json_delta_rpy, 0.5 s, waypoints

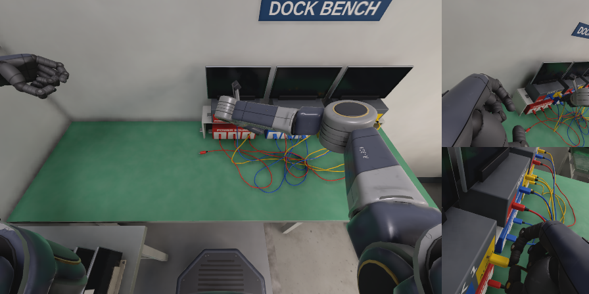R 617 -133 942, 44 0 -90, -3 -100 -1, 0, tips 18 38 106, 23 53 109, 6 43 65, -9 41 58, -21 40 52. L 477 386 1227, -16 -82 -56, -98 19 0, 12, tips 18 -28 107, 17 -66 108, 6 -43 74, -10 -40 66, -21 -39 59. Base. Head 0 54. Camera 105 1 1495, 59 0 -81, 0 -100 0

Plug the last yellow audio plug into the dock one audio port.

{"right": {"position": {"x": 15.5, "y": 2.4, "z": 1.5}, "rotation": {"roll": 1.8, "pitch": -0.1, "yaw": -2.6}, "thumb": {"thumb_x": 1.3, "thumb_y": 14.7, "thumb_z": -8.8}, "index": {"index_x": -0.9, "index_y": -15.1, "index_z": -10.7}, "middle": {"middle_x": 0.0, "middle_y": 1.0, "middle_z": -1.3}, "ring": {"ring_x": -0.1, "ring_y": 0.3, "ring_z": -0.6}, "little": {"little_x": -0.2, "little_y": 1.5, "little_z": -1.5}}, "left": {"position": {"x": 1.6, "y": 0.1, "z": -0.7}, "rotation": {"roll": 0.3, "pitch": -0.1, "yaw": 0.1}, "thumb": {"thumb_x": 0.2, "thumb_y": -0.5, "thumb_z": 0.1}, "index": {"index_x": 0.5, "index_y": -0.3, "index_z": 0.0}, "middle": {"middle_x": 0.0, "middle_y": -0.1, "middle_z": 0.2}, "ring": {"ring_x": -0.1, "ring_y": -0.1, "ring_z": 0.2}, "little": {"little_x": 0.5, "little_y": -0.5, "little_z": -0.9}}, "base": {"forward": 0.4, "left": 0.0, "turn_left": 0.0}, "head": {"pan": -0.2, "tilt": -0.1}}
